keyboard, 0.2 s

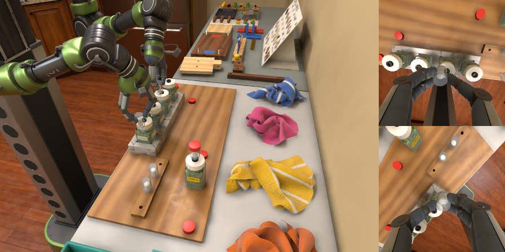R -162 455 625, -3 100 -3, -86 -4 -51, 17, tips 0 -17 144, 12 18 146, -12 17 146. L -121 442 787, 0 100 3, -21 2 -98, 17, tips 0 17 144, 12 -17 146, -12 -18 146. Base. Camera 650, -2 63 78, 100 3 0

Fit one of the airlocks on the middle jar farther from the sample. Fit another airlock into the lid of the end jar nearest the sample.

R> a2 r3 w29 q2 x15 thumb 0 -1 2 index 0 -1 -1 L> a1 r1 w33 i1 q8 x14
